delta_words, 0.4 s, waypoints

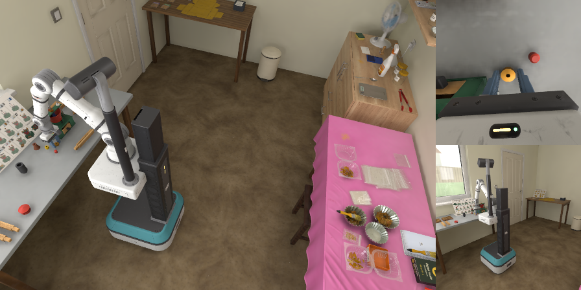R -939 1424 1139, 0 100 0, -27 0 -96, 36. Base. Camera 1441, 6 77 64, 100 -7 0

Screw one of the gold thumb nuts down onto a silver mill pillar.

R right 1 tipaway 0 close 36 B500500500
